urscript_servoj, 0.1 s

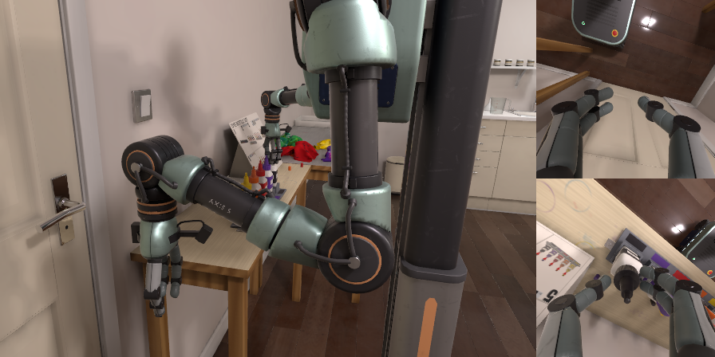R joints 21 57 41 53 -81 -169, 383 -725 144, 0 0 -100, -63 78 0, 39, tips 0 -29 145, 12 27 146, -12 27 147. L joints -14 6 126 6 -112 -74, 328 253 135, 0 0 -100, -22 98 0, 34, tips 0 26 145, 12 -25 146, -12 -25 146. Torso joints 846. Base. Camera 29 759 513, 23 -93 -28, -97 -24 2
servoj([0.3606, 1.0014, 0.7194, 0.9227, -1.4217, -2.9420]) # right
rq_move(176) # right
set_thumb([0.000, -0.029, 0.145]) # right
set_index([0.012, 0.027, 0.146]) # right
set_middle([-0.012, 0.027, 0.147]) # right
servoj([-0.2363, 0.1020, 2.1979, 0.1083, -1.9613, -1.2849]) # left
rq_move(187) # left
set_thumb([0.000, 0.026, 0.145]) # left
set_index([0.012, -0.025, 0.146]) # left
set_middle([-0.012, -0.025, 0.146]) # left
set_torso([0.846])
set_base([0.000, 0.000, 0.0000])

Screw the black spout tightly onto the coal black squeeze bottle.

servoj([0.3593, 1.0018, 0.7213, 0.9235, -1.4223, -2.9304]) # right
rq_move(178) # right
set_thumb([0.000, -0.027, 0.145]) # right
set_index([0.012, 0.025, 0.146]) # right
set_middle([-0.012, 0.025, 0.147]) # right
rq_move(186) # left
set_middle([-0.012, -0.026, 0.146]) # left
set_base([0.000, 0.000, 0.0001])
